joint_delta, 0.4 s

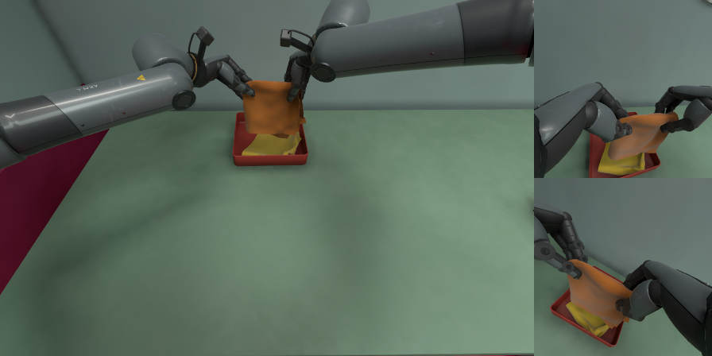R joints 113 55 -111 96 87 -38 71, 690 -59 211, -3 23 -97, 100 7 -1, 1, tips 17 40 122, 24 57 124, 6 58 124, -13 52 121. L joints 70 62 -67 102 68 -31 86, 693 42 227, 5 -75 -66, -100 -6 -1, 0, tips 16 -34 125, 24 -51 125, 6 -50 126, -13 -48 121. Torso joints 585. Base. Head 0 49. Camera 129 0 537, 66 0 -75, 0 -100 0

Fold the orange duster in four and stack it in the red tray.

R492494478512458520549499t501511496i499492497m500495498r500500500 L482494493493496521484500t502477492i499513495m500508496r500500500 B500500500
